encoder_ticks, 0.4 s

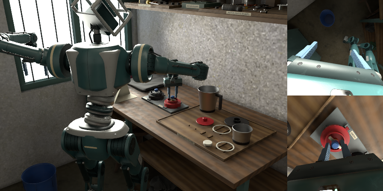R joints 64 52 -76 92 -105 84 -162, 479 -287 81, 0 1 -100, -36 93 1, 33. L joints 56 131 -56 129 111 -82 13, 195 476 285, -1 0 -100, 17 -99 0, 110. Torso joints 397. Base. Camera -1211 -536 779, 90 23 -38, 24 -97 -3
2778,2642,1179,3099,848,2999,203,33,2685,3537,1413,3519,3310,1112,2199,110,397,0,0,2048

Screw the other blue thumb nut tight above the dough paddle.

2756,2635,1212,3098,831,3018,665,17,2686,3538,1413,3519,3310,1112,2199,110,397,0,0,2048
